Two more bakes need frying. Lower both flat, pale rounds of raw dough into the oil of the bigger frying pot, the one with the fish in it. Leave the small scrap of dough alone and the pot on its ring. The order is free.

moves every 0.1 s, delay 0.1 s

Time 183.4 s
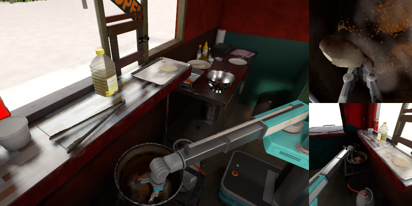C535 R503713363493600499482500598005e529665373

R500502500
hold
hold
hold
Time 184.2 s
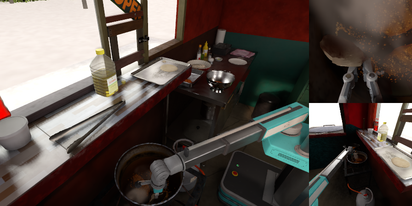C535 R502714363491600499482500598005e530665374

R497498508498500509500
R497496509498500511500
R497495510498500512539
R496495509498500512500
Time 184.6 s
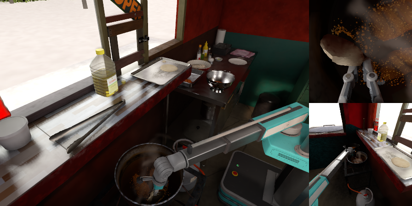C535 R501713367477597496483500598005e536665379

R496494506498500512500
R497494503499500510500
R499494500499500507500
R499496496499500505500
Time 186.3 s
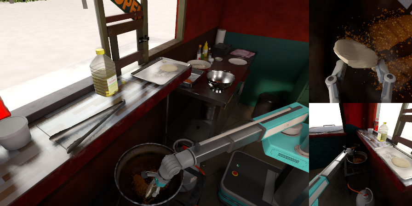C535 R499710367458591492482500598044e543666381

hold
hold
hold
hold
hold
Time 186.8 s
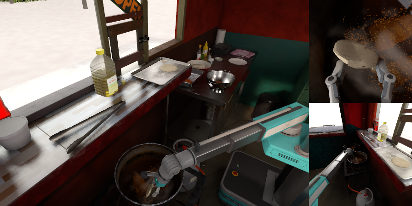C535 R499710367458591492482500598044e543666381

hold
hold
hold
hold
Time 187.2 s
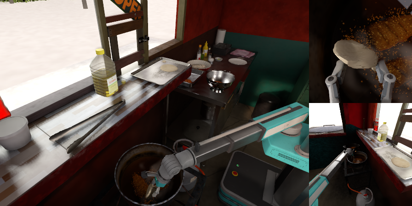C535 R499710367458591492482500598044e543666381

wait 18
R500499504499504501469
R499498509496508501500
R499497518492510503500
R500495525489511504500
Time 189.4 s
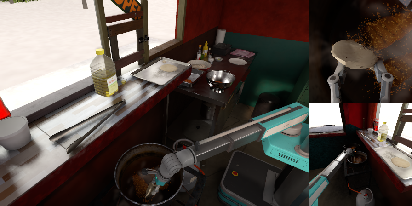C535 R499709371456589491492506600033e544666385

R502494528487512503500
R503493526486512503500
R504493524485512503500
R505493523485511502500
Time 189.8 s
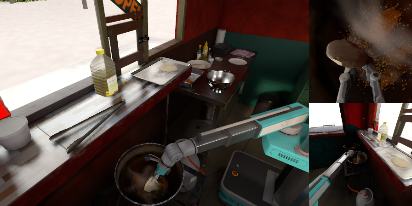C535 R500707383449584482509527596014e549666400

R505493523484510501500
R506493523484509500500
R507492521484508499500
R508492521483508499500
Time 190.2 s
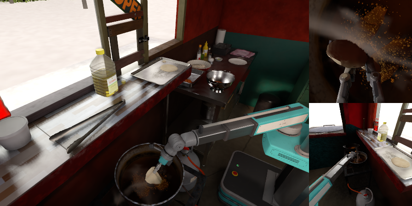C535 R503704392446578469522549584014e553665414

R508492522483508498500
R508493521484507497500
R507493519484507495500
R507493517484507494500
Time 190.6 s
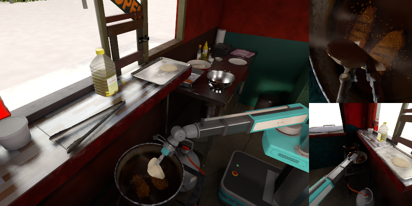C535 R506701401445571457534567566014e558666427

R506495516485507492500
R506495515486507491500
R506496513486508491500
R506496513486508490500
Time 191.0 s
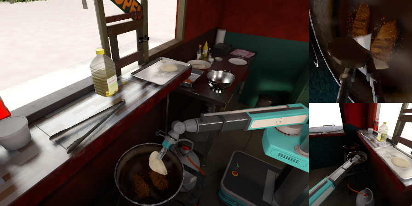C535 R509699408448567447550574546014e559666437

R505497512487507489500
R504497511488507489500
R504497510488508488500
R504498508489508487500
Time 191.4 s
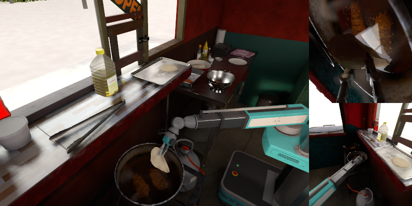C535 R511697413453565440566571525014e559666444

R502498507490508487500
R502499506491509487500
R502500504491509487500
R501501503492509486500
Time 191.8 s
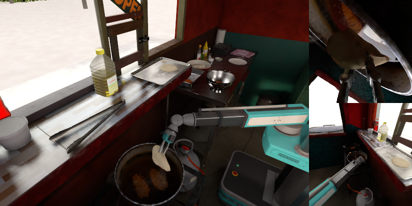C535 R512697415458565436581558505014e557666448

R500502503493509485500
R501502503494509485500
R501503503494510486500
R501504503495510486500
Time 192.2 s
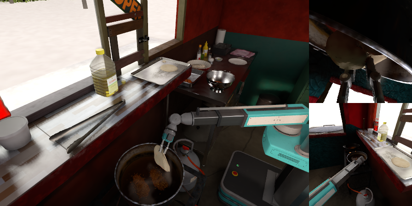C535 R512698417463567435592538488014e555665449

R501505503496510485500
R500505503497511485500
R501504502498511485500
R501504501498511486500
